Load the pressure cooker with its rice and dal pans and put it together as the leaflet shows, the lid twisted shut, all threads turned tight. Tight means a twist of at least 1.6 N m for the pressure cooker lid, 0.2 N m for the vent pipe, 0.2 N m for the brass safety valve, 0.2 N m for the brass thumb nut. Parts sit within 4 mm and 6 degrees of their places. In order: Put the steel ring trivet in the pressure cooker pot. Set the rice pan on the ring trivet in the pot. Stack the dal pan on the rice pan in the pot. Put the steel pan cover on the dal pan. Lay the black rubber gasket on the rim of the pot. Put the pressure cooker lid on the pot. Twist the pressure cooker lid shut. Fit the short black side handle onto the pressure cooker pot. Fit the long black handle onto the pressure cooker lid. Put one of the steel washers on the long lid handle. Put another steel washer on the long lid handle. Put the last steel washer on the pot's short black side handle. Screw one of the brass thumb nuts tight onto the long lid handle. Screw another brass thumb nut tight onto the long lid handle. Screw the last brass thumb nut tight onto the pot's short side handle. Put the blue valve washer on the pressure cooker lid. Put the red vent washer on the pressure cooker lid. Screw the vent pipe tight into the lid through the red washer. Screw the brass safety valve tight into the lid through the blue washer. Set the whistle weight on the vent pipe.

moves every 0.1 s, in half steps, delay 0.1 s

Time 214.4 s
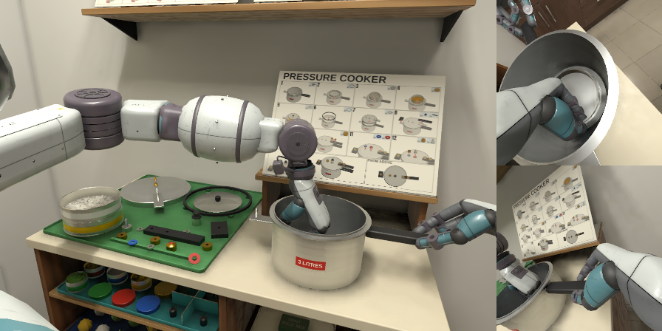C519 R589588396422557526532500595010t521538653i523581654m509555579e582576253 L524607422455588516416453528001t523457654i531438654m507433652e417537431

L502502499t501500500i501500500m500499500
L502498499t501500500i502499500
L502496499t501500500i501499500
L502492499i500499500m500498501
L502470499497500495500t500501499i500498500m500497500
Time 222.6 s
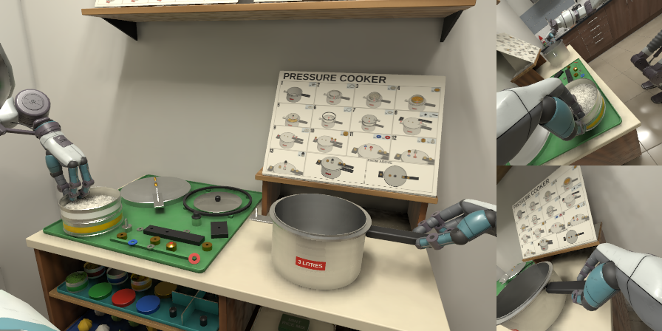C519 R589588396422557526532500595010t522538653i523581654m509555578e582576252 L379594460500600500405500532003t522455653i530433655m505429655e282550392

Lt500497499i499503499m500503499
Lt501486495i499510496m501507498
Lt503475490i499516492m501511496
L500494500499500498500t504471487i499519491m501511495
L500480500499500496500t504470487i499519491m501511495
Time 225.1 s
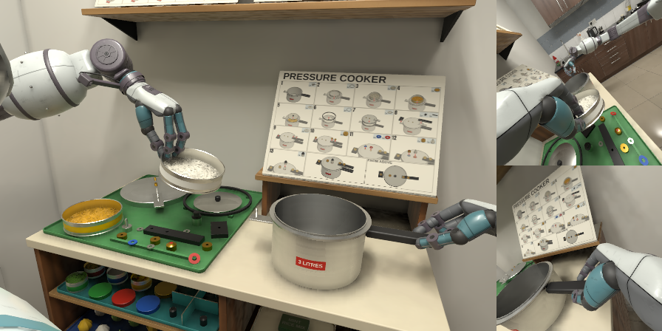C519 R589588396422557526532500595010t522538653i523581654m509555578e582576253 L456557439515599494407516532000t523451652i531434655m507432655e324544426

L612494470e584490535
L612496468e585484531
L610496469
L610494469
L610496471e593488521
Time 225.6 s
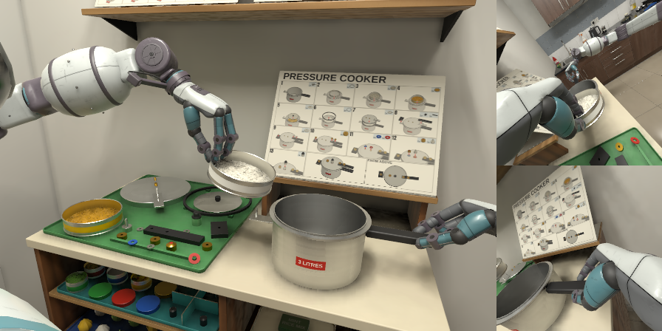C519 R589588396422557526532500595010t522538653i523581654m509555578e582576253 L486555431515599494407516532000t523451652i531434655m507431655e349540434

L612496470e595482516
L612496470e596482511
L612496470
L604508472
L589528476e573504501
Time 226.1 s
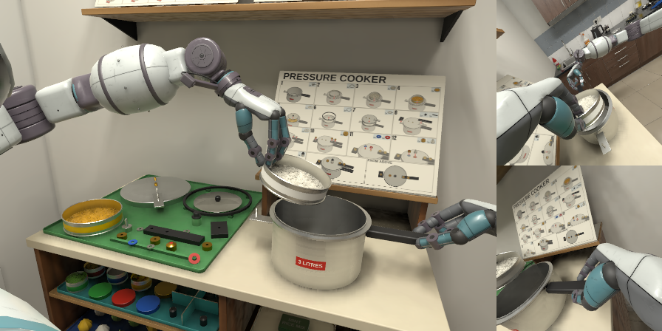C519 R589588396422557526532500595010t522538653i523581654m509555578e582576253 L512555424515599494407516532000t523451652i531434655m507431655e370537437

L566548482
L537558492
L516554498
L502530501
Lt503474489
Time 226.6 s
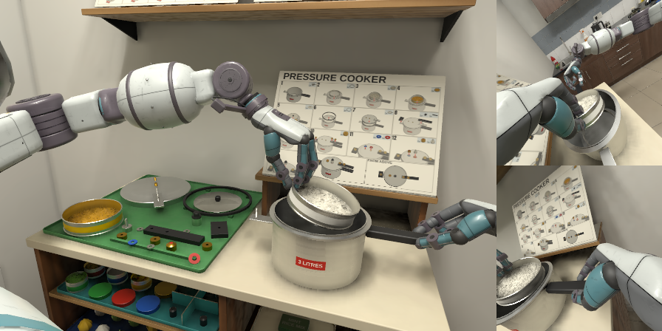C519 R589588396422557526532500595010t522538653i523581654m509555578e582576252 L524568421515599494407516532000t523451652i531434655m507432655e383541438

hold
hold
hold
L499524498499500496500
L498550494e484520502
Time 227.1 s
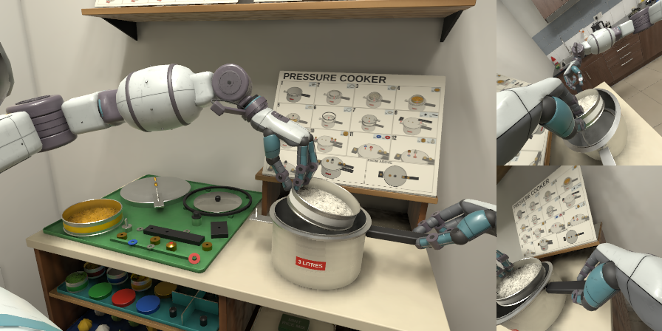C519 R589588396422557526532500595010t522538653i523581654m509555578e582576253 L524569421516599494407517532000t523451652i531434655m507432655e382542438

Rt504528490 L500566494501500498500e492524502
L507560494502500499500e502522501
L511558493502500506500
L511554495504500514500
L508540498508500521500
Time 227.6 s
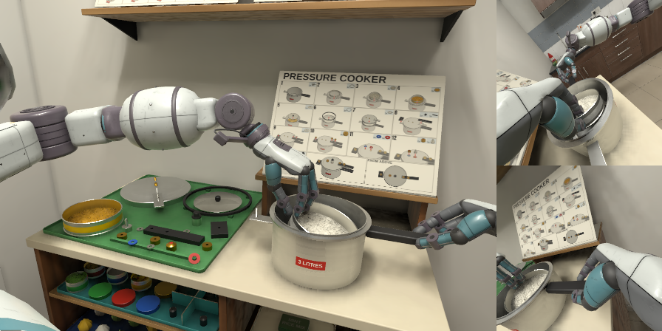C519 R589588396422557526532500595010t522538653i523581654m509555578e582576252 L526586420511599496406512532000t523451652i531434655m507432655e385547438

L506528498512500528500
L501520498513500534500
L501520498514498536500e567452486
L502522499514498536500e568456484
L500524500514500536500e570462481
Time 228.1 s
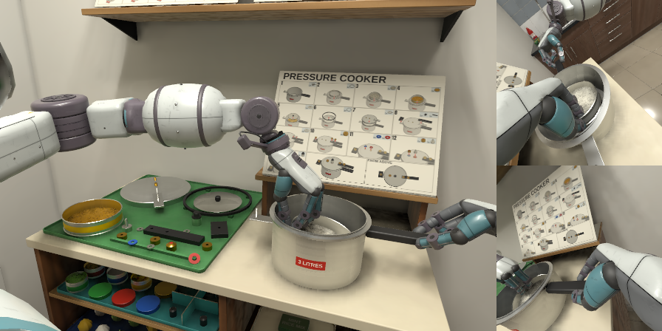C519 R589588396422557526532500595010t522538653i523581654m509555578e582576253 L525592420483598506407482531000t523452653i531435654m507433654e400538435

L498530499511500534500e563472481
L498526501512500528500e556480483
L494524500508500521500t503470487i498519491m499509496e536490488
L492522500506500513500
L495510503
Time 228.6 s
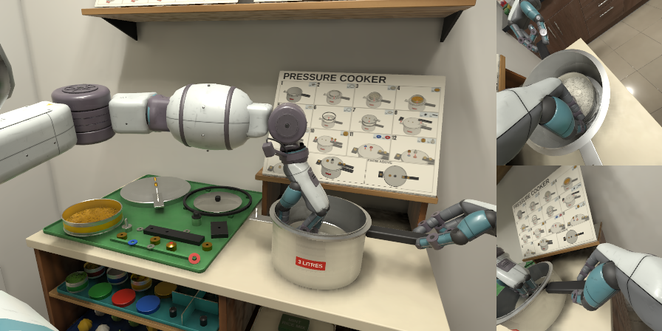C519 R589588396422557526532500595010t522538653i523581654m509555578e582576253 L524598420463592513413461529000t521455653i525437653m505433653e411534432

hold
hold
hold
L496504499
L493504496
L493504496m501508497
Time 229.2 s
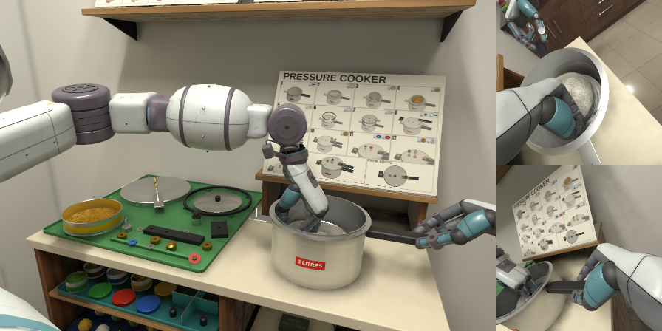C519 R589588396422557526532500595010t522538653i523581654m509555578e582576252 L523599420463592513413461529000t521455653i526437653m505434653e410534432

L497504495
L501504496
L503504497
L502504501501500504500
L501502504
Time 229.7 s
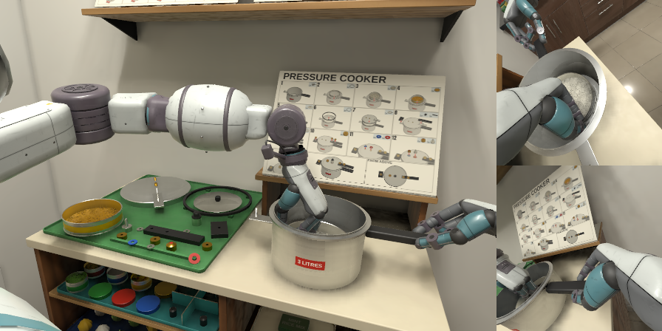C519 R589588396422557526532500595010t522538653i523581654m509555578e582576253 L523599419462592513413460529000t521455654i526438653m506434653e410534432

Lt503467486m500506497
L498504501
hold
hold
hold
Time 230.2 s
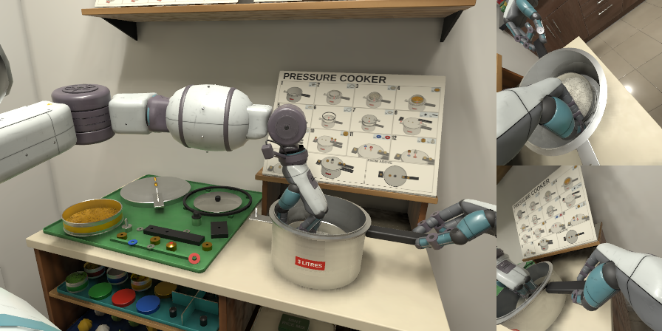C519 R589588396422557526532500595010t522538653i523581654m509555578e582576252 L523599419462592513413460529000t521455653i526437653m505434653e410534432

L497504495
L495504491
L497504490
L500504494
L503504497
L504504501
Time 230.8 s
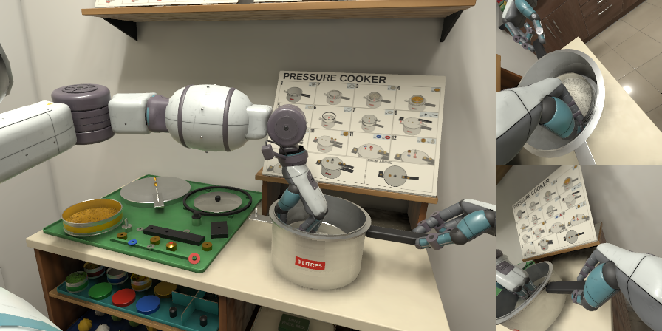C519 R589588396422557526532500595010t522538653i523581654m509555578e582576253 L522599418462592512413460529000t521455653i526437653m505435653e410534432

L503504503
L499502502t502467486i503518492m501505498
hold
L499504498t501467486i502517492
L499504496i499513494
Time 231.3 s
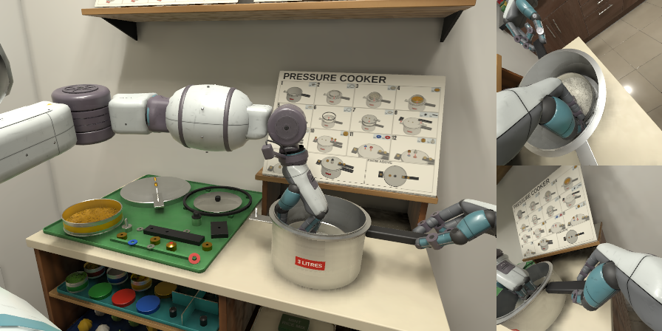C519 R589588396422557526532500595010t522538653i523581654m509555578e582576252 L523599419462592513413460529000t525456654i532437654m506434654e410534432

Lt496466485i496508496
Li494505498
Ri505469488 Li497510496m500506497
Lt499474490i499509496m500505497
Lt500491498i500503499m500502499
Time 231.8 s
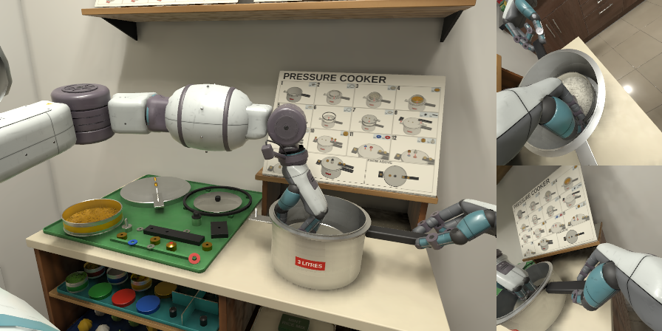C519 R589588396422557526532500595010t522538653i523581654m509555578e582576253 L522598418462591513413460529000t523456653i530437654m506433654e410534432

L502504499t501500500i501500500m501500500
L502502499t501501500i501499500m500499500
L501500498m500498500
L499496498t500501499i501498500
L499490498t500503500i501495501m500495501
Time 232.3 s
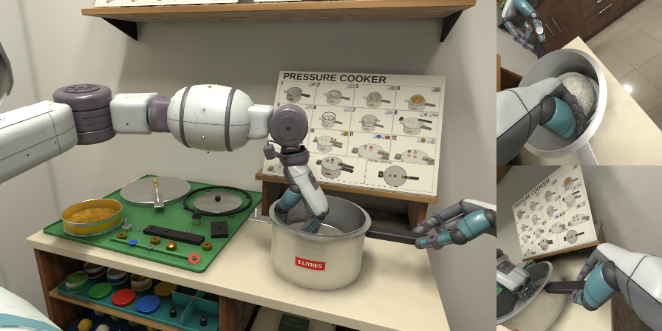C519 R589588396422557526532500595010t522537653i523581654m509555578e582576253 L523599418461591513413459529002t524458654i531437653m506434653e411534432

L501470498498500494500t499506499i500488501m500490501
L501450498496500486500t498507500i499486501e471484506
L500436500491500475500t497506500i499491501e449486512
L497428503487500468500i499498500m500499500
L494414510487500466500i499501500
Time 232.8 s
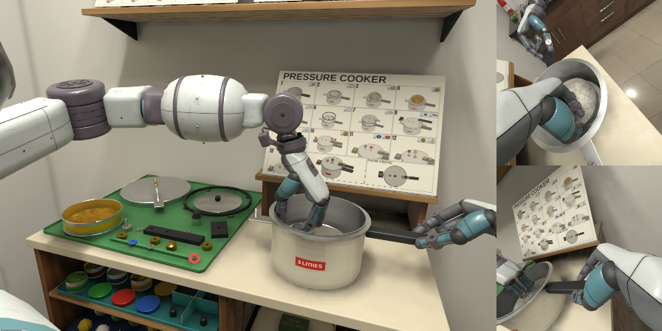C519 R589588396422557526532500595010t522538653i523581654m509555578e582576253 L524590418469595511410468530016t522459652i531423654m506423654e406532433

L495404514489500468500e439502512
L499412511491500473500t500501500e452492507
L501430510493500481500t501497500
L500460506495500489500t501496500
hold
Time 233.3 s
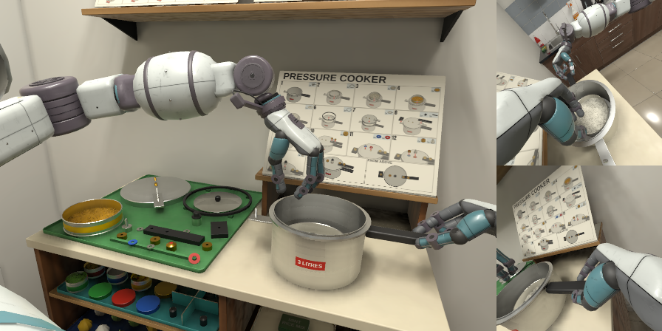C519 R589588396422557526532500595010t522538653i523581654m509555578e582575253 L524567420495600502405494532019t521462653i530424654m506423654e393531436

hold
hold
L506516498503500510500
L507532496507500519500
L511538495508500521500
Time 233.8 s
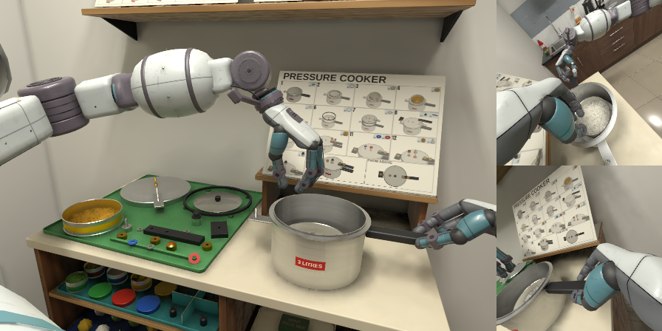C519 R589588396422557526532500595010t522538653i523581654m509555578e582575253 L524568420494600502405493532016t521460653i530424654m506423654e394531435

L509530495507500519500
L504520499
hold
hold
hold
